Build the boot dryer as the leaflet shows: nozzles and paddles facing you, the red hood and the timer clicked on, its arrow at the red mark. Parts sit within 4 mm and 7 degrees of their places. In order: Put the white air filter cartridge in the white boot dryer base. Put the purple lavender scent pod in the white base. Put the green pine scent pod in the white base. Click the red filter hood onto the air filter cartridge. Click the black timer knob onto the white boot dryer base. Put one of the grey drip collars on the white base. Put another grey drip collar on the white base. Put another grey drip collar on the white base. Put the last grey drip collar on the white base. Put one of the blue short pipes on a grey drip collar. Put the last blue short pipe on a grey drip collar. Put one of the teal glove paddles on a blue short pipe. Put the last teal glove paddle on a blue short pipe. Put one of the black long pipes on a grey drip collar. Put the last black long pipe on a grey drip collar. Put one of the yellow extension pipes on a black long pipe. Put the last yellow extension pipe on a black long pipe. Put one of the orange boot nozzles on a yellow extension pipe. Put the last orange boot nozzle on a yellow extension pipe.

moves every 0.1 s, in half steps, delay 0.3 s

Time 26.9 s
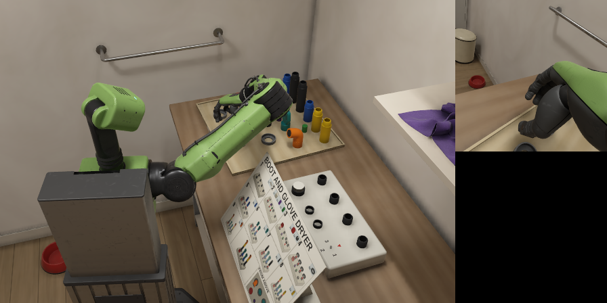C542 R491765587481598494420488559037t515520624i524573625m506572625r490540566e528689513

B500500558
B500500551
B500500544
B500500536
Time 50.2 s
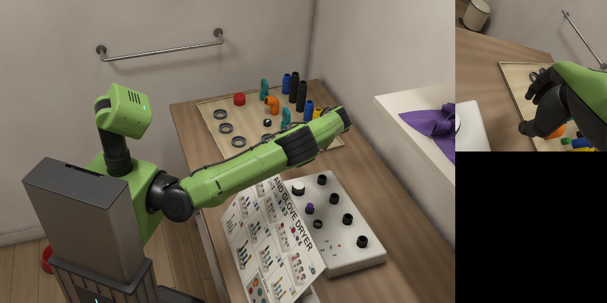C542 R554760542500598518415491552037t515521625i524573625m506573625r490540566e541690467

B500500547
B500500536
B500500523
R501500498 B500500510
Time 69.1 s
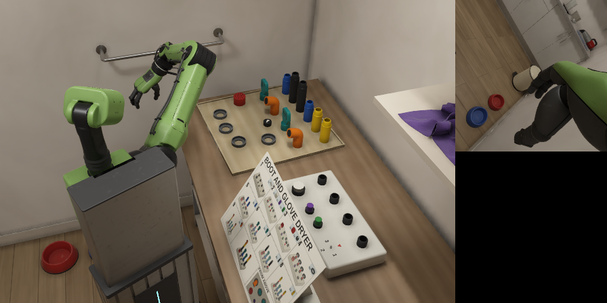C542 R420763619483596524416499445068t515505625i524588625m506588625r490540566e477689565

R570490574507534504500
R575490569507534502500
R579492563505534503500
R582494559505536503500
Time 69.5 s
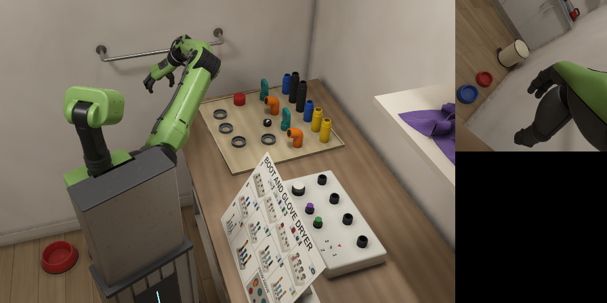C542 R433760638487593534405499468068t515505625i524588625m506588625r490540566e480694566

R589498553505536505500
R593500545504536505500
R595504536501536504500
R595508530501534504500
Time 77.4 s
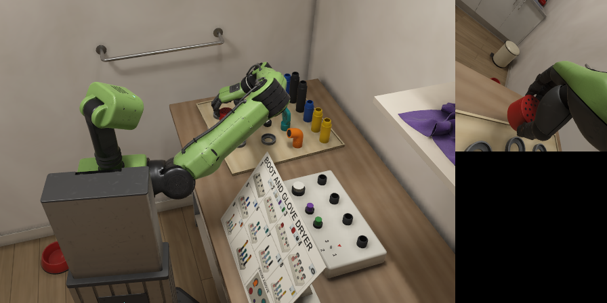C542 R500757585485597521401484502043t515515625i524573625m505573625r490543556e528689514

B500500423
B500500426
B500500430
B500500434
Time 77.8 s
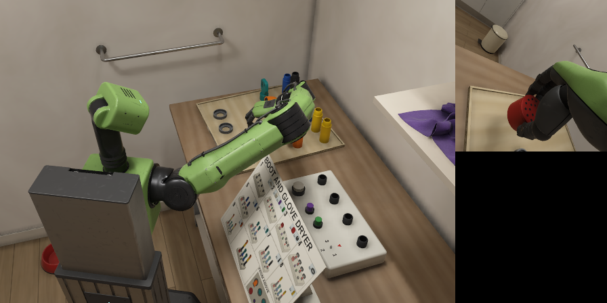C542 R529757561491597524405484526043t515515625i524573625m505573625r490543556e538689486

B500500440
B500500446
B500500453
R498500502 B500500460
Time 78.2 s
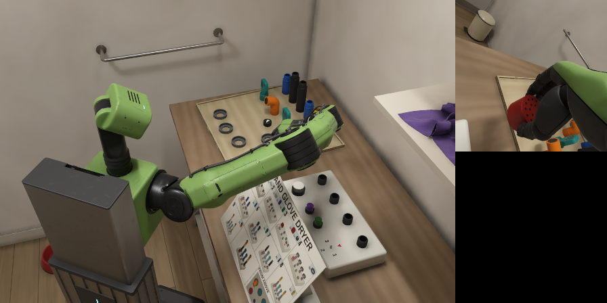C542 R548757537496597525412484546043t515515625i524573625m505573625r490543556e541689460

B500500468
B500500475
B500500483
R498500502t505550479 B500500492
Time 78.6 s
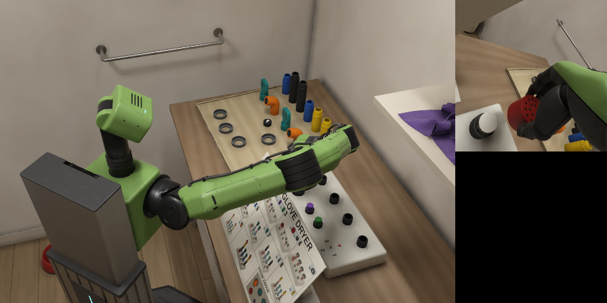C542 R557757519499597526420484557043t515515625i524573625m505573625r490543556e540689442

hold
hold
hold
hold
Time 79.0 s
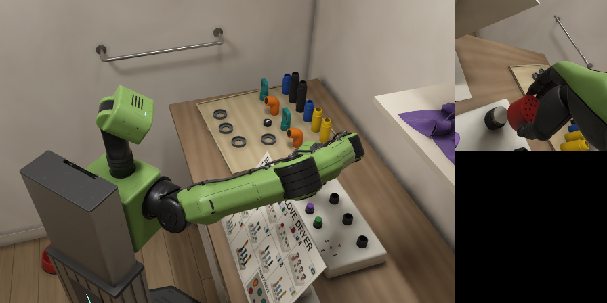C542 R560757513501597526422484561043t515515625i524573625m505574625r490543556e539689436

R490512499498492498500
R480526500496484496500
R478530500496480496500
R482528500497480494500
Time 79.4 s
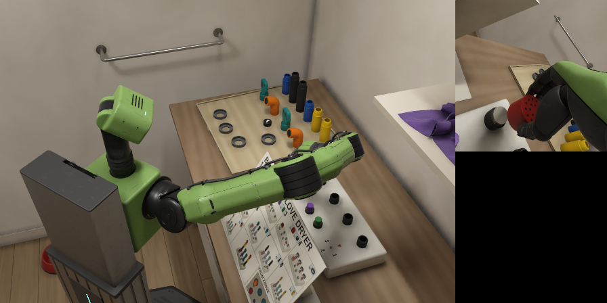C542 R559757513501597526422485560043t514515624i524573625m505574625r490543556e539689436

R488528499499484494500
R494526499500490496500
R498516500500494498500
hold
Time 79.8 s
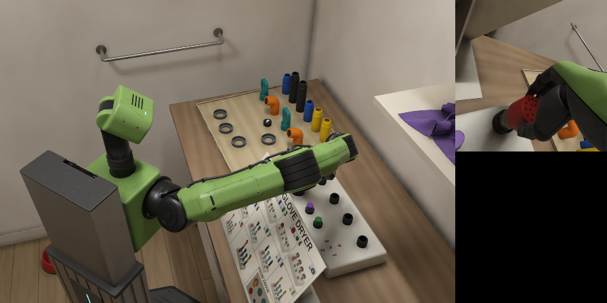C542 R555764513501597523413490548043t514515624i524573625m505574625r490543556e539688441

hold
R500504500504506502500
R500510500506512504500
R500512500
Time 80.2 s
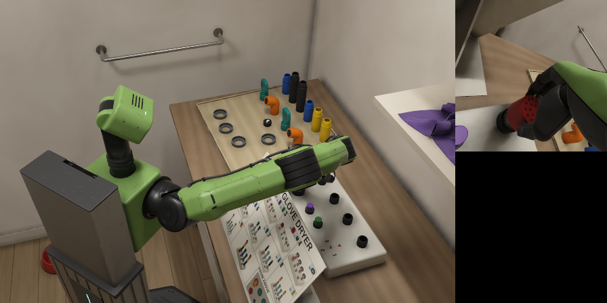C542 R555766513502597523411491545043t514515624i524573625m505574625r490543556e540689443

R500512500502504500500
R500512502
R500514500500502500500
R500520500500504500500
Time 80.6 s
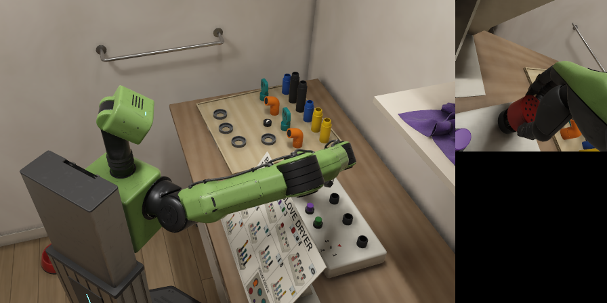C542 R555769513501597526414488550043t514515624i524573625m505574625r490543556e541691440

R500524500500504500500
R498526500500506500500
R498526502500506500500
R498528500500508500500
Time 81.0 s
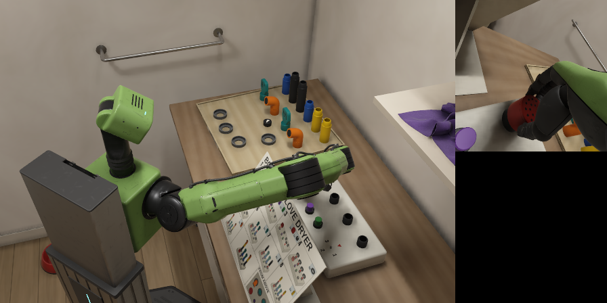C542 R555772513502597526415488552043t514515624i524573625m505574625r490543556e542693440

R500530500500508500500
R500534500500510500500
R500542500500508502500i497474492m500475490
R500538500
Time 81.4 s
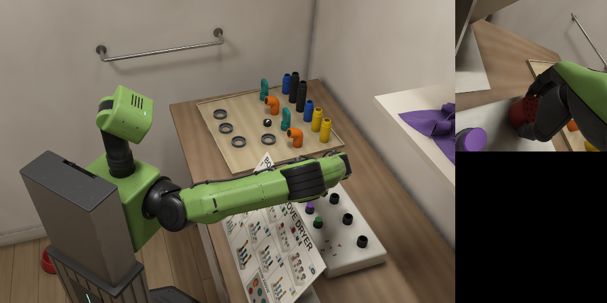C542 R555777513503596526418488556043t513515624i523572625m505573625r490543556e543695439

R500524500
R498502498498494502500
R498486498498488502500
R498486498500490502500
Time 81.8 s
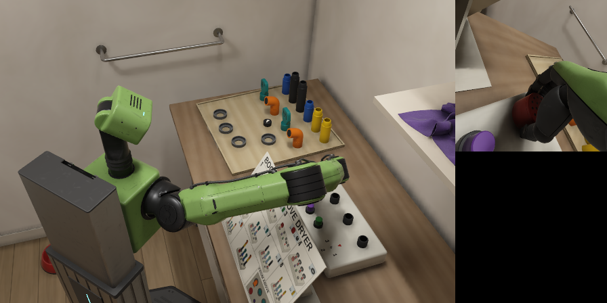C542 R555780513505596526421488560043t510514624i523572625m504573625r490543556e543697438

R496486498
hold
hold
Rt505551480m501476489
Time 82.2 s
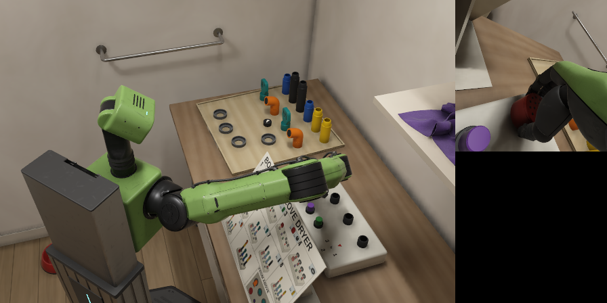C542 R555779513503597526418488555043t513514624i523572626m504573626r490543556e543696439

Rt502530493i499485496m501486495
Rt500503500i500499500m500499500
Rt500499500i500501500m500501500
Rt500498500i499503500m499502500
Rt500498500i499503500m499503500
Rt500496499i499506499m500507499r500499502
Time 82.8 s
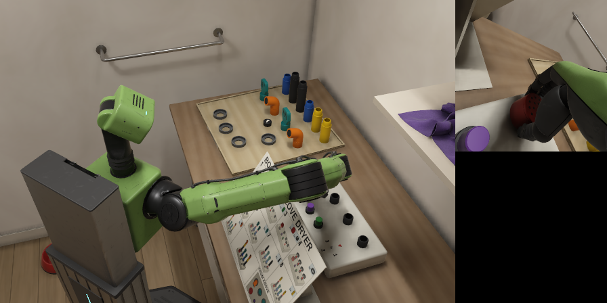C542 R555779513503597526417488555045t514513624i524573626m505573626r490543556e543696439

Rt501493499i500511499m501511499r500499505
R498502500t501496500i500509500m502509499r500497506
Rt501499501r500498506
Rt500502501r500499505
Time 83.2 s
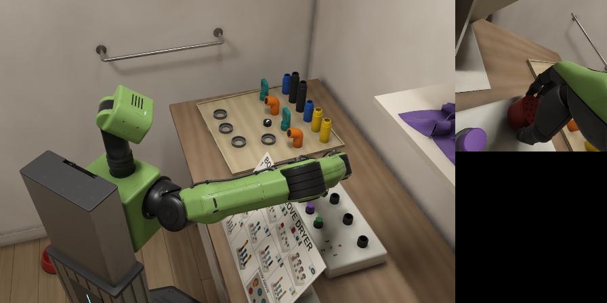C542 R555777513503596526417488555053t514510624i523577626m504577626r490543556e543695439

R500490500500498500500m501500500
R502470500500492500500
R502452502r500500501
R501448506502502500500
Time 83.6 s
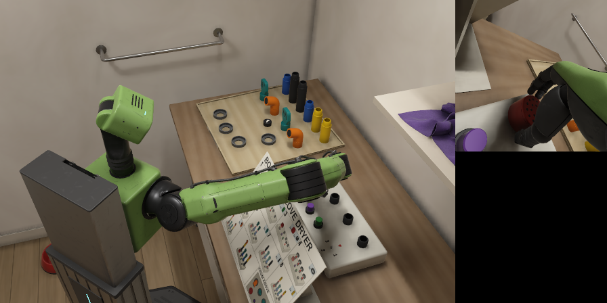C542 R555777513503596526417488555065t515506624i523586626m506586625r490540564e543695439

R501450512508514503500t500505500i500496500m500495500
R503456516512524505500
R504458520514530505500i500496500m500495500
R504460526514532505500t500499500i501500500m500500501
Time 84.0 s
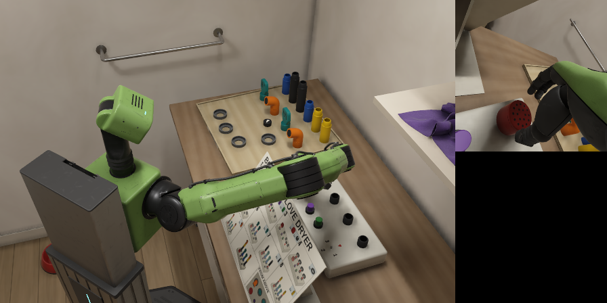C542 R555769514502596527416487553064t515507624i523586626m506586625r490540566e541692439

R506460529514532505500t501511499i500495499m500495499r500500499
R508458529516532503500t500502500i500498500m500498500r500500501
R510456529516532503500t501512499i499493500m500493499r500500499
R510454529516532501500t500497500i500500501m500501500r500500501
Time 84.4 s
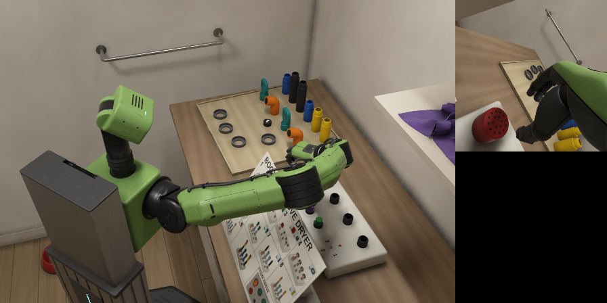C542 R556759519505594535429479568055t515511624i523582626m506581625r490540566e539692430

R510454529516530499500i500501500
R512454525514528497500
R512458521512526497500
R511466517510522497500
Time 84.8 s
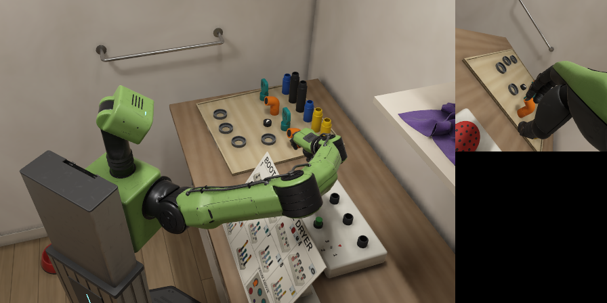C542 R559749525513589543448469580042t515520624i523577626m506576625r490540566e537692425

R507476511508514497500
R504490504
hold
hold
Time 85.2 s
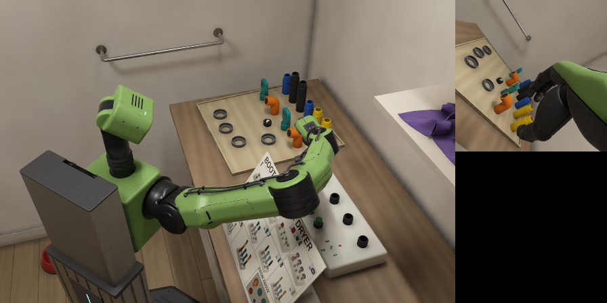C542 R562740530523585548464462585050t515514624i523579626m506579625r490540566e535689423

R500500502
R498496502
R498486502e500486500
R500470500e500470500
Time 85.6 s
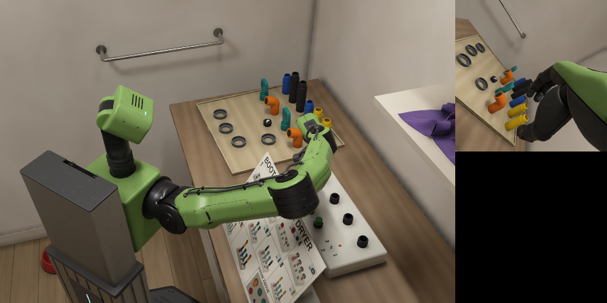C542 R562739531525584549466461585050t515514624i523579625m506579625r490540567e535689422

R500456500e500458500
R500448500e498452500
R500448502e498452500
R500454502e498454500
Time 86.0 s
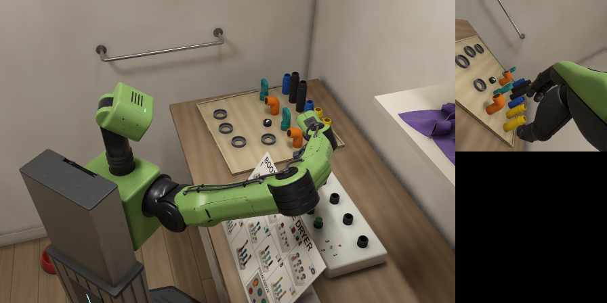C542 R562735531525584549466461585050t515514624i523579625m506579625r490540567e535686422

R498456502500500500500e500456500
R500456500e500458500
R500458500e500460500
R500466500e502464500
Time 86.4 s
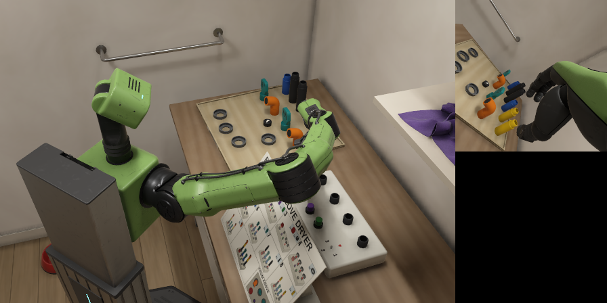C542 R562724531525584549466461585050t515514624i523579625m506579625r490540567e534675423

R498478502e506470501
hold
hold
R502500500
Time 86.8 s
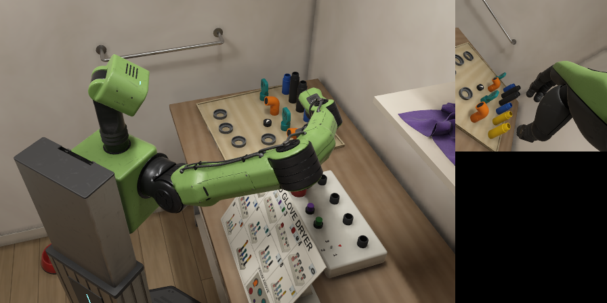C542 R562715531525584549466461585050t515514624i523579625m506579625r490540567e534666423

hold
hold
hold
B500500507
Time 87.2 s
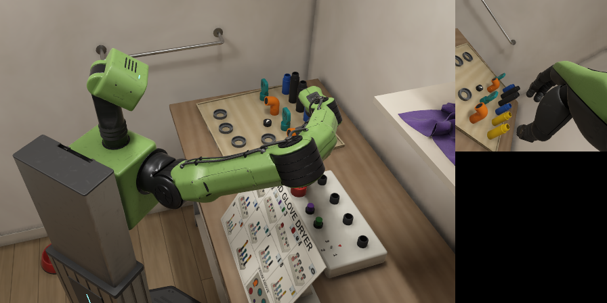C542 R562714531525584549466461585050t515514624i523579625m506579625r490540567e535664423

B500500517
B500500529
R498500504 B500500539
B500500548
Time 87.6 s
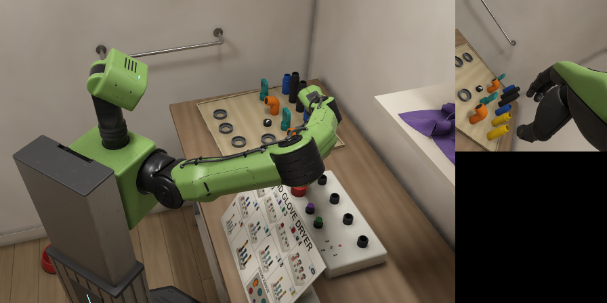C542 R561714533525584549465461585050t515514624i523579625m506579625r490540567e535664423

B500500556
B500500563
R498500501 B500500570
B500500574
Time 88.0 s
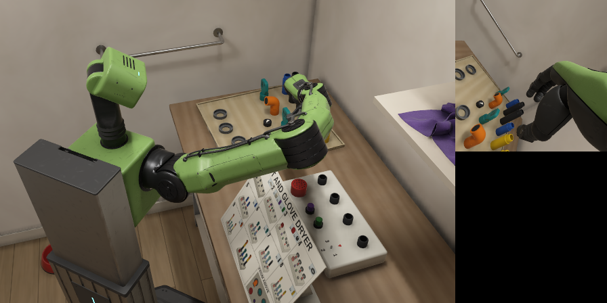C542 R551714550518584552454461580050t515514624i523579625m506579625r490540567e538664436

B500500576
B500500578
R498498499 B500500578
B500500577
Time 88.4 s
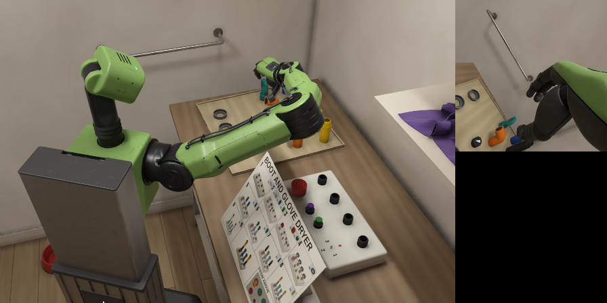C542 R528714575507584554438461568050t515514624i523579625m506579625r490540567e540664461

B500500574
B500500569
B500500562
B500500555
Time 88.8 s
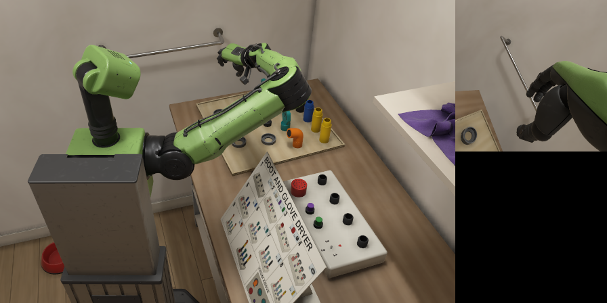C542 R497714597494584554424461552050t515514624i523579625m506579625r490540567e537664489

B500500547
B500500538
R503500500 B500500528
B500500517
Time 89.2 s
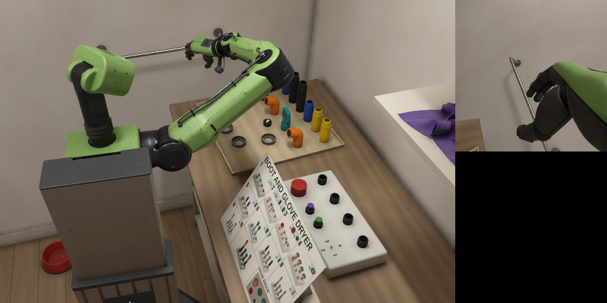C542 R470714609484584552416461537050t515514624i523579625m506579625r490540567e529664510

B500500507
hold
hold
hold
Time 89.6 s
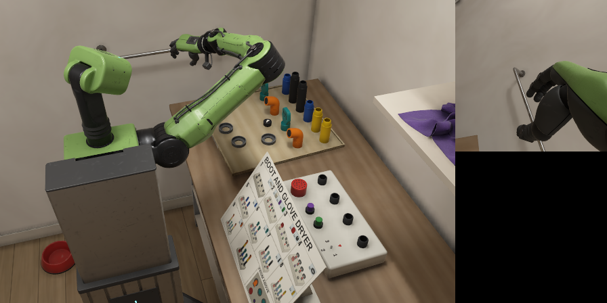C542 R459714612480584551413461530050t515514624i523579625m506579625r490540567e524664520

hold
R508486511507506502500
R519470523516512505500
R529456533523516508500e519522486
R537446537527520510500
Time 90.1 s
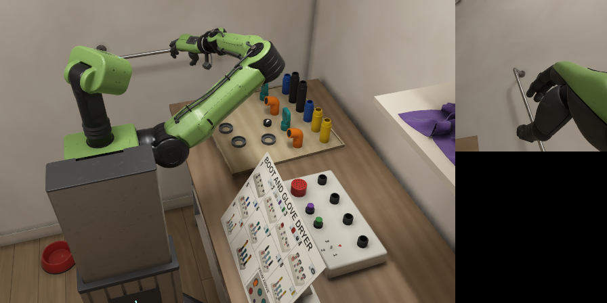C542 R459714612480584551413461530050t515514624i523579625m506579625r490540567e523664520

R542442536530522510500
R544446532530522510500
R550442531527522510500
R552440527527524510500
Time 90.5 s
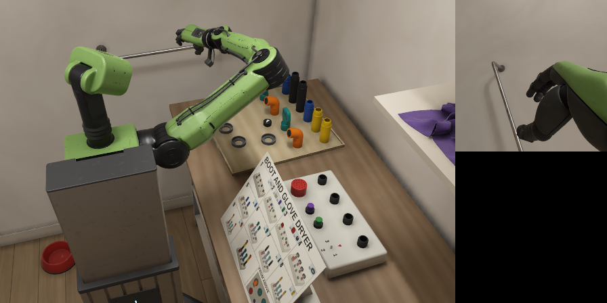C542 R466705619482573566419451533050t515514624i523579625m506579625r490540567e527668517

R554440523527526510500
R556442519527526510500
R561444515525526511500
R564448513524528512500
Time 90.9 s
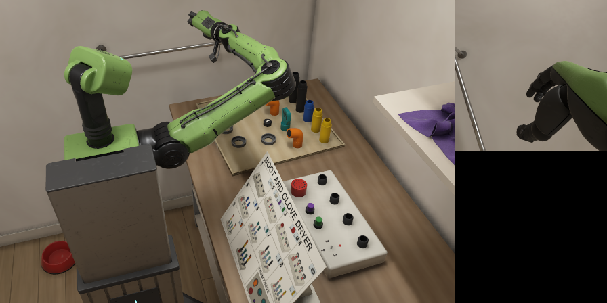C542 R477691627490556582430438534050t515514624i523579625m506579625r490540567e532676514

R566450509523530511500
R565452504521530512500
R567454500519530513500
R570458498518530514500
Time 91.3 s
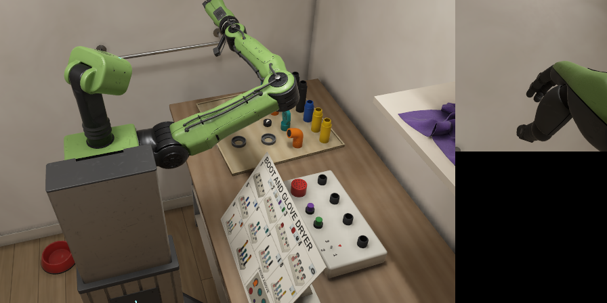C542 R491678631504539592443426534050t515514624i523579625m506579625r490540567e536684513

R571464495515530514500
R571470492515532514500
R572476490513532515500
R572484487510532517500
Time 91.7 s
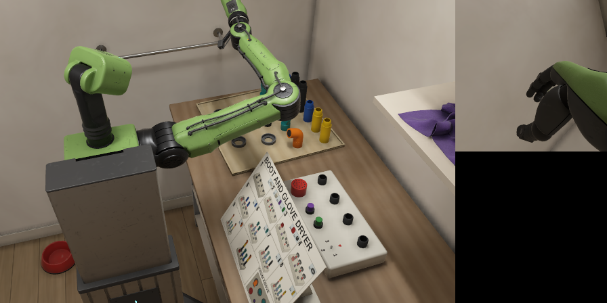C542 R507668631522527594458416534050t515514624i523579625m506579625r490540567e538692513

R571490485507532520500
R569494482505532521500
R567504483504532522500
R564514486501530524500e486556532
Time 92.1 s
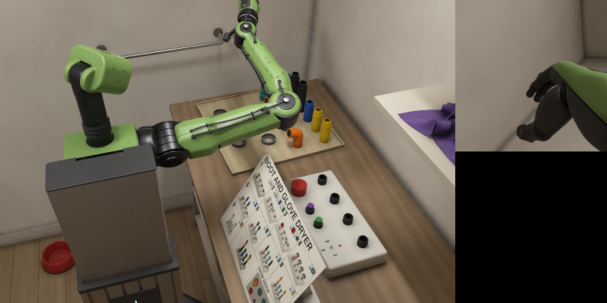C542 R524662629541522588477409534050t515514624i523579625m506579625r490540567e538701515

R558522487498528524500e483550535
R551528488495526526500e482542533
R543534488493524528500e481534531
R539542489490524527500e483526527
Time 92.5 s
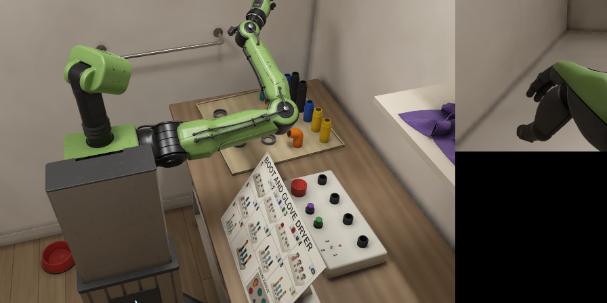C542 R539664625556529578502406534050t515514624i523579625m506579625r490540567e537711520

R532552494486522528500
R525560497485518531500
R517566500485516531500
R511572502484516529500
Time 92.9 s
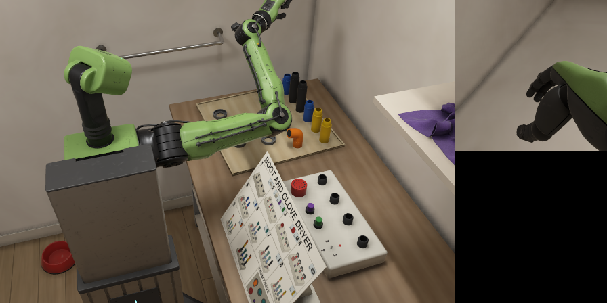C542 R549672623561546564527411537050t515514624i523579625m506579625r490540567e532719527

R504578505481514529500
R500584507480512530500
R493590510480512530500
R488594511480512530500
